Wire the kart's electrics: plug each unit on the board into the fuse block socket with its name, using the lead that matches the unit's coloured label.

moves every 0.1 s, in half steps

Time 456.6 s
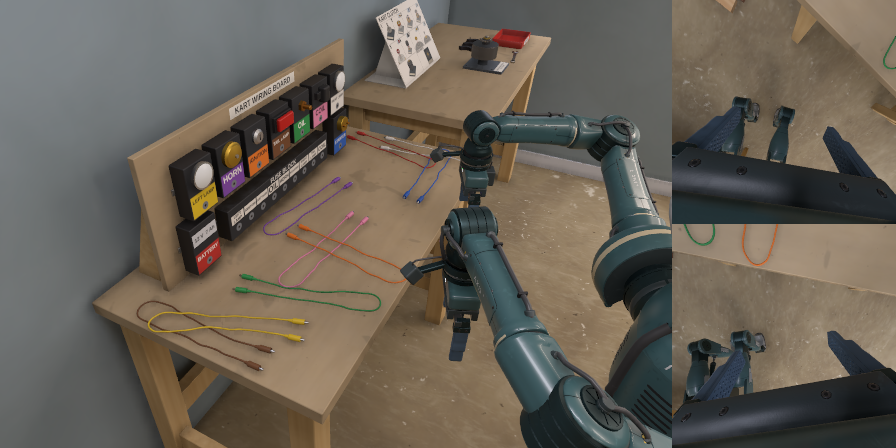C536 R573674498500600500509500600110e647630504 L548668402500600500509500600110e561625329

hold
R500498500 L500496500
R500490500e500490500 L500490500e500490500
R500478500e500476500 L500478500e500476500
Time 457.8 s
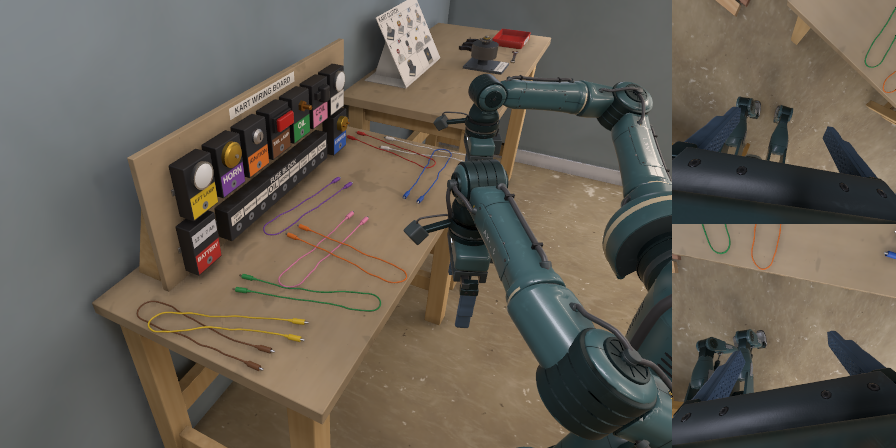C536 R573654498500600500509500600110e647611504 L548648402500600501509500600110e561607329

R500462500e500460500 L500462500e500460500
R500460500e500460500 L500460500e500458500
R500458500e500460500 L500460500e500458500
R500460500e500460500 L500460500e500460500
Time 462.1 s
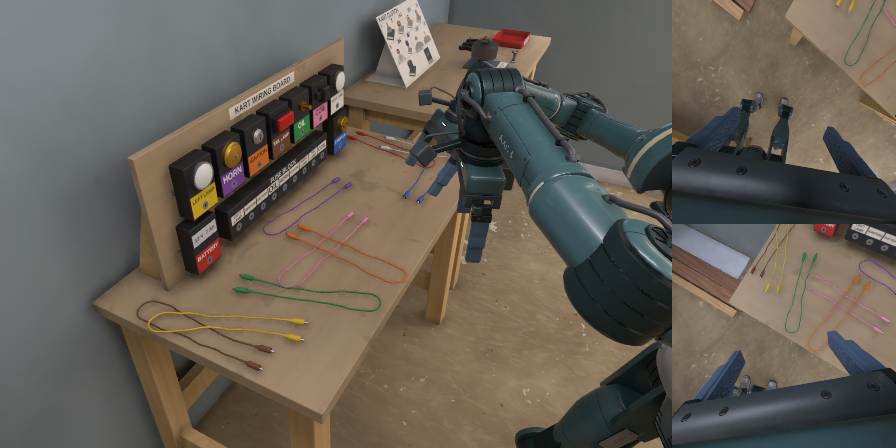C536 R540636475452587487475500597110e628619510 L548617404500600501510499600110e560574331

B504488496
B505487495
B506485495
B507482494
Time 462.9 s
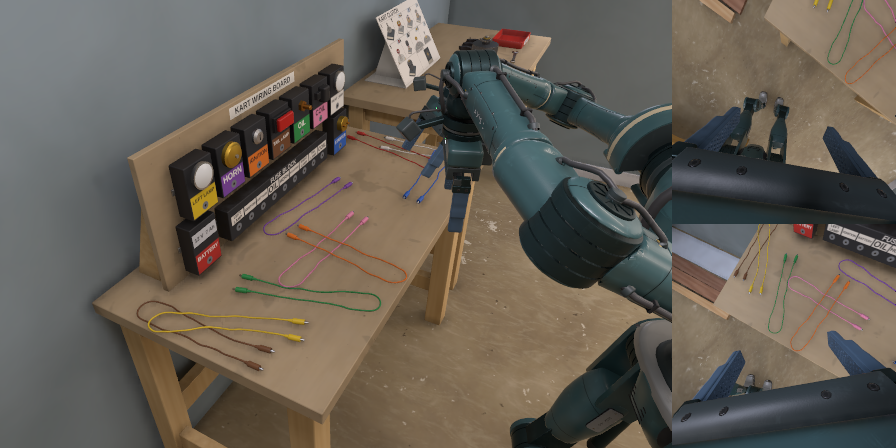C536 R539636494452587489478500598110e629619526 L545617423500600501513499599110e555574349

B510473491
B511471490
B511469490
B512468489
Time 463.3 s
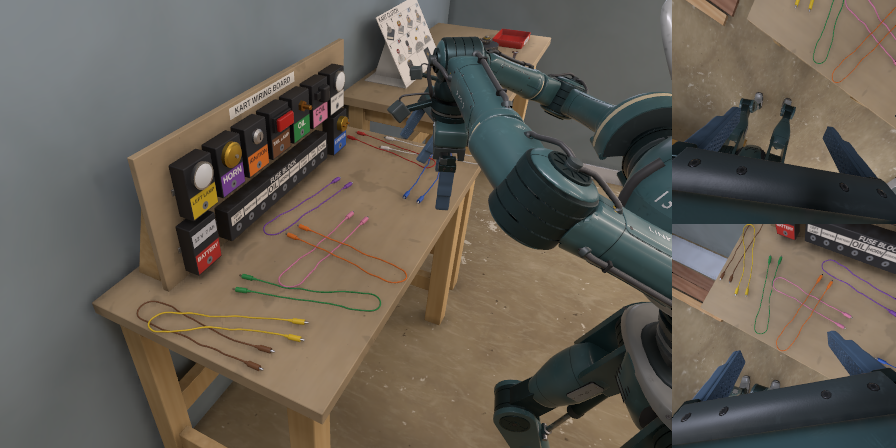C536 R539636509451587490481500598110e630619538 L543617438500600501516499599110e551574363

B512466489
B513465488
B513464488
B514463487
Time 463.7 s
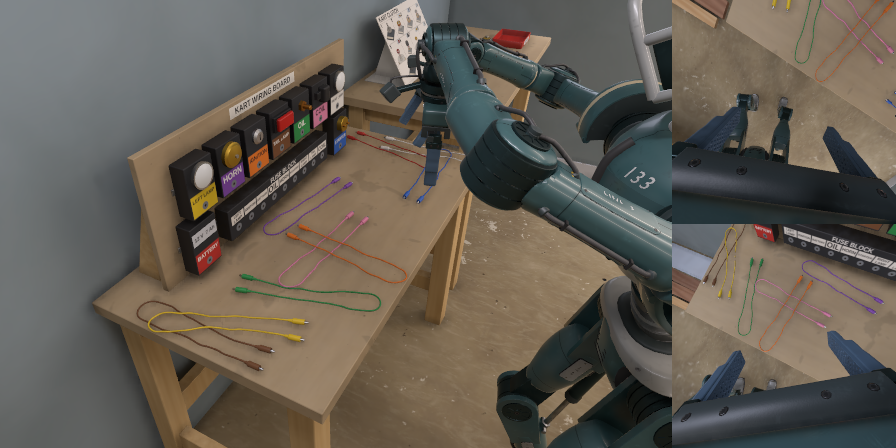C536 R540636527451587492484500599110e632619554 L541617456500600501519500598110e546574382

B514462487
B515461487
B515460487
B515459486
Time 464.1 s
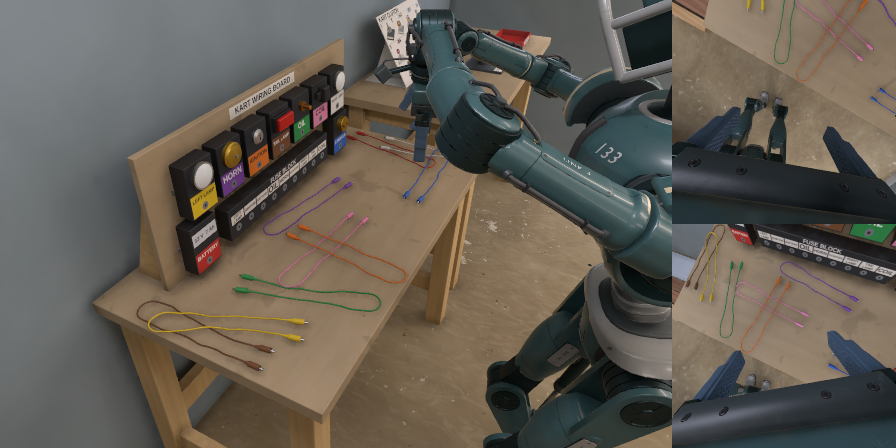C536 R541636548451587494488500599110e634619571 L540617477500600501523500597110e542574402

B515458486
B515458486
B516458486
B516457485
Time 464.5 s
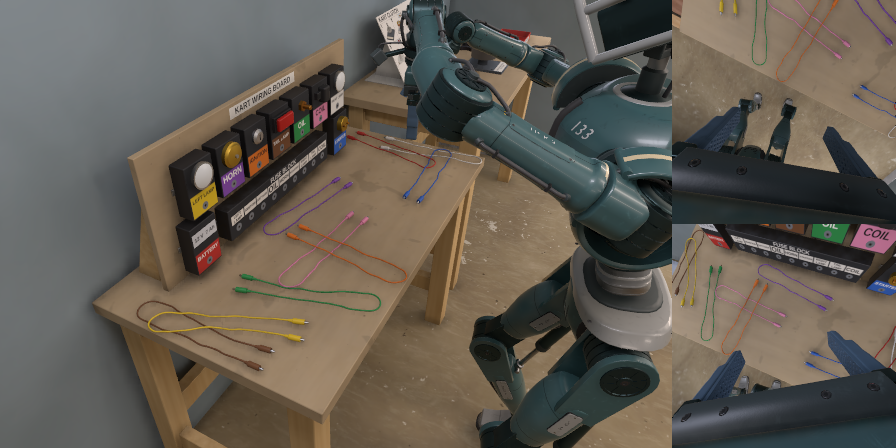C536 R544636570450587496492500600110e637619589 L539617499500600501527500596110e539574425

B516457485
B515457485
B515458486
B515458486
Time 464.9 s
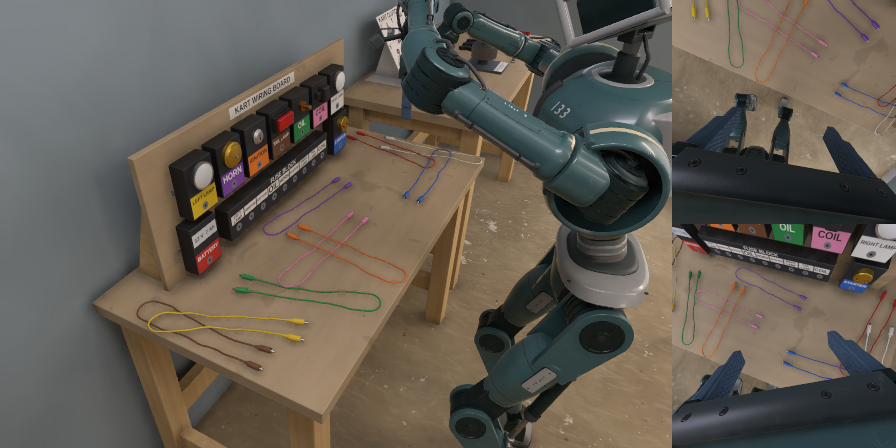C536 R548636593450587498497500600110e642619608 L540617523500600500531500595110e536574448

B516458486
B516458486
B515459486
B515460486
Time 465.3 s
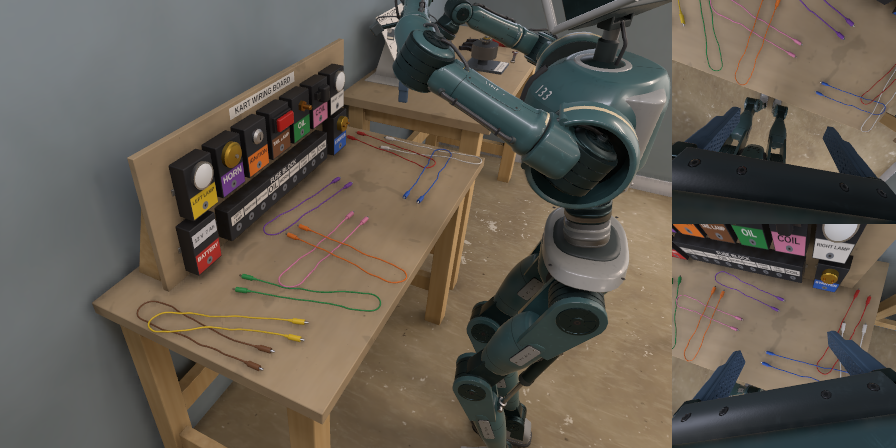C536 R552636615450587500501500600110e647619626 L541617545500600500535500594110e535574470

B514461487
B514462487
B514463488
B514464488
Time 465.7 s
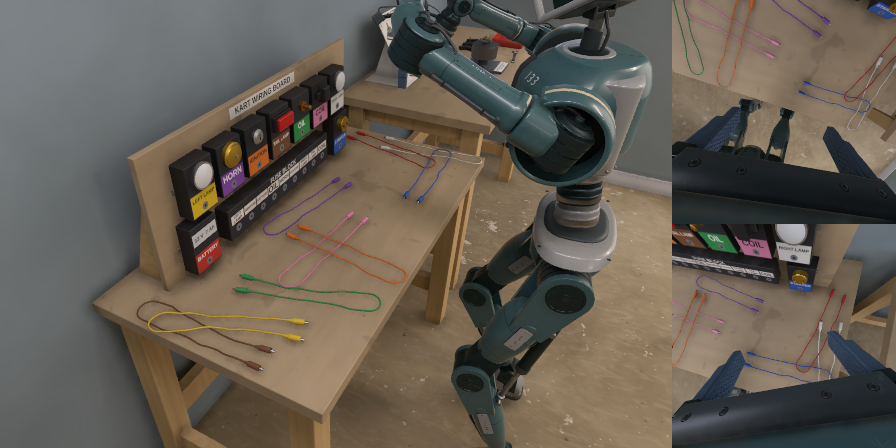C536 R557636635450587502504500600110e652619643 L544617565500600501538500592110e534574491

B513465488
B512466488
B512467489
B512469490
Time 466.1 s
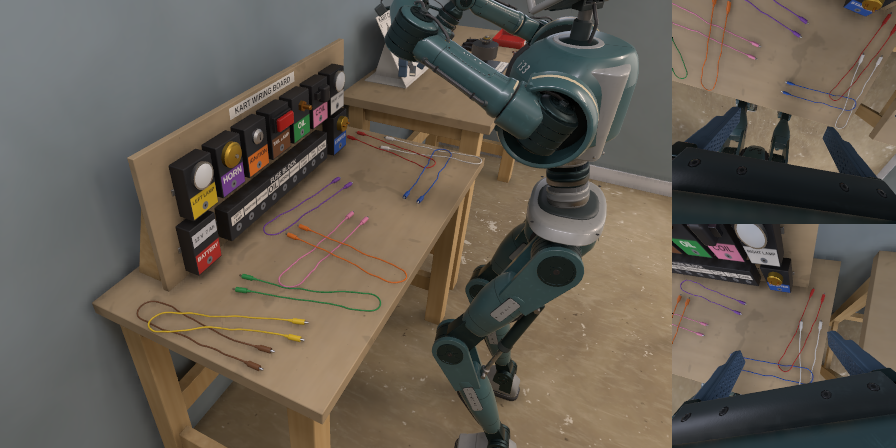C536 R562636653450587504508500600110e657619657 L546617583500600501542500591110e534574510

B511471490
B510473490
B509474491
B509476492
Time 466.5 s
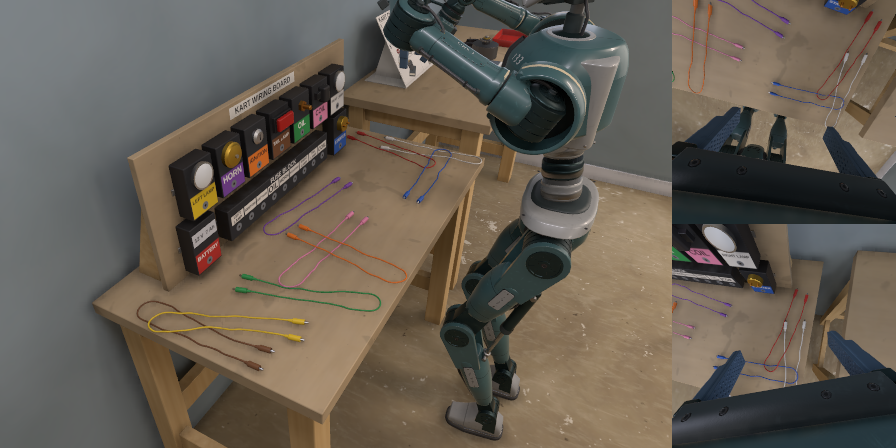C536 R566636667451587505511500599110e661619669 L549617598500600501544500590110e535574525

B508478493
B508480493
B507482494
B506484495
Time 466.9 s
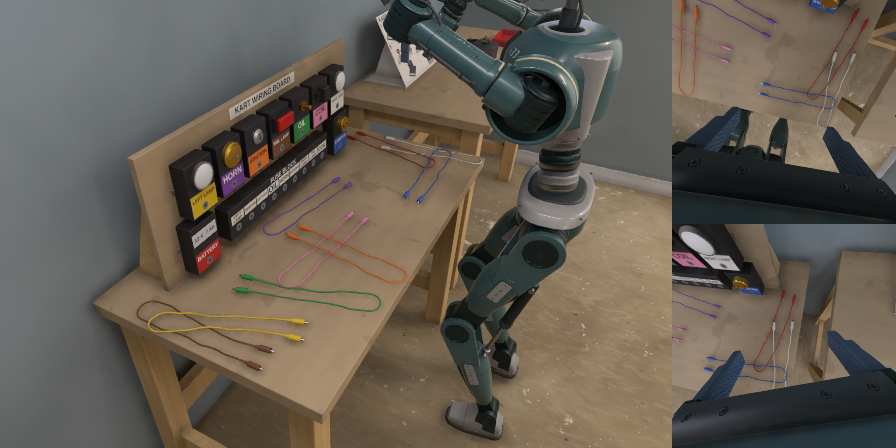C536 R570636678451587506513500599110e665619677 L551617609500600501546500589110e535574536

B505486495
B505488496
B504491497
B503493498
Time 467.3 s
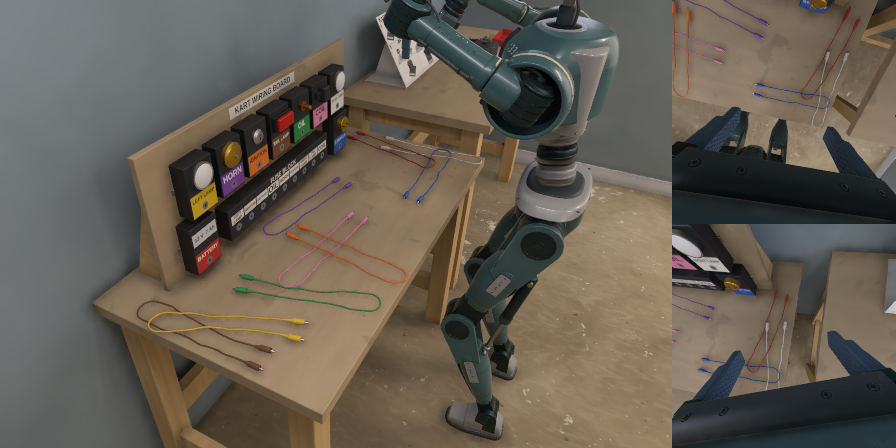C536 R572636684451587507514500599110e667619682 L552617616500600500547500588110e536574543

B502495498
B501497499
hold
hold
